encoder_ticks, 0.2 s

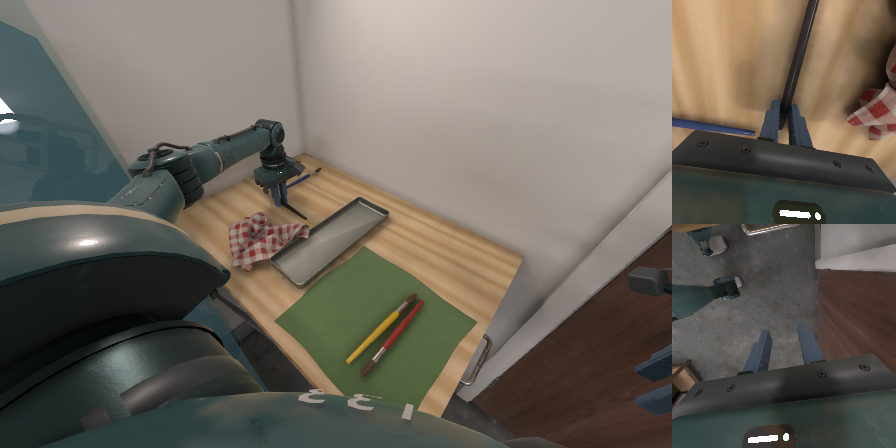R joints 70 46 -67 111 80 -103 -28, 427 -196 936, 0 -1 -100, 100 -2 0, 36. L joints 64 59 -64 46 78 -83 -110, 496 577 832, 0 0 -100, -99 10 0, 13. Torso joints 375. Base. Head 38 42. Camera 95 52 1310, 59 46 -67, 62 -79 0
2850,2576,1286,3310,2961,876,1726,36,2776,2714,1317,2576,2939,1101,793,13,375,0,0,2048,2481,2525

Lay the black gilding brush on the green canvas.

2850,2576,1286,3310,2960,876,1726,36,2783,2719,1318,2585,2937,1090,798,10,375,0,0,2048,2480,2525
